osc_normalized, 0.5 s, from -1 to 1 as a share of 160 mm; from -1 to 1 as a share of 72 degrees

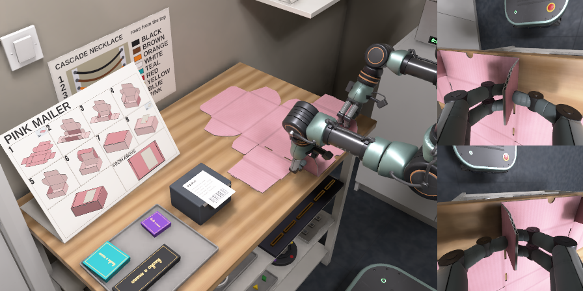R 408 -107 34, 10 40 -91, -4 92 40, 1, tips 0 -11 129, 12 7 130, -12 7 130. L 408 102 35, 9 -41 -91, 5 91 -40, 1, tips 0 11 129, 12 -7 131, -12 -7 130. Base. Camera -56 978 927, 51 -56 -65, -75 -66 -1

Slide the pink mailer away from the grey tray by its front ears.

[-0.007, 0.015, 0.005, -0.001, -0.001, 0.000, 1.00, 0.000, 0.000, 0.000, 0.000, 0.000, 0.000, 0.000, 0.000, 0.000, -0.007, 0.018, 0.000, 0.001, -0.002, 0.001, 1.00, 0.000, 0.000, 0.000, 0.000, 0.000, 0.000, 0.000, 0.000, 0.000, 0.024, -0.055, -0.001]
